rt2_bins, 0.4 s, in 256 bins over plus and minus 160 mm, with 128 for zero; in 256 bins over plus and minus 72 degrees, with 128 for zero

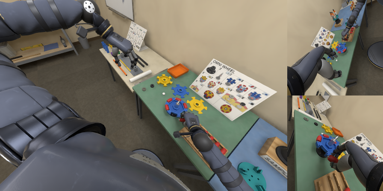R 444 -83 921, 29 8 -95, 88 37 30, 19, tips 15 30 124, 24 63 125, 6 64 125, -10 42 57, -22 41 51. L 421 299 1230, 0 -1 -100, -31 95 -1, 49, tips 15 -15 124, 24 -79 126, 6 -79 125, -10 -41 66, -22 -40 59. Base. Camera 115 34 1523, 51 28 -81, 47 -88 0

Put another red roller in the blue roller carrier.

0 146 168 128 135 120 103 243 128 128 128 128 128 128 128 128 128 128 128 128 128 128 128 128 128 128 128 128 128 123 128 128 128 128 128 128 128 128 128 128 128 128 128 128 128 128 128 128
